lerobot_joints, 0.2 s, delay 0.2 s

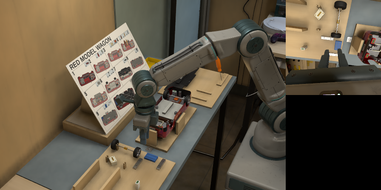R joints -46 22 -3 93 1 64 29, 436 350 118, 1 0 -100, 22 -97 0, 23. Torso joints 369. Camera -48 1219 983, 40 -72 -57, -88 -48 -2
{"j1.pos": -45.6, "j2.pos": 22.4, "j3.pos": -3.4, "j4.pos": 92.9, "j5.pos": 1.2, "j6.pos": 64.3, "j7.pos": 29.0, "grip.pos": 21, "t1.pos": 368.6}

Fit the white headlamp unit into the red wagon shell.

{"j1.pos": -55.1, "j2.pos": 32.4, "j3.pos": -3.7, "j4.pos": 83.3, "j5.pos": 2.0, "j6.pos": 63.4, "j7.pos": 50.4, "grip.pos": 21, "t1.pos": 368.6}
